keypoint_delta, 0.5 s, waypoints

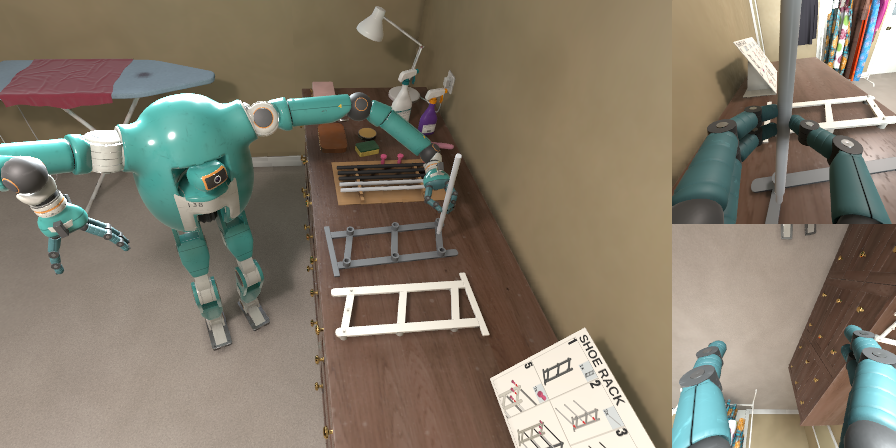R -534 752 598, 17 98 -4, 89 -14 44, 126, tips 0 -75 146, 12 74 147, -12 74 147. L 385 897 943, 8 20 -98, -99 14 -5, 8, tips 0 13 144, 12 -13 146, -12 -13 146. Base. Camera 1105, 3 72 69, 100 -4 0

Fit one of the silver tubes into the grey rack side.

R501500501m500500500 L511533483547454499529462505t500464475i500532482m500530483 B500500500
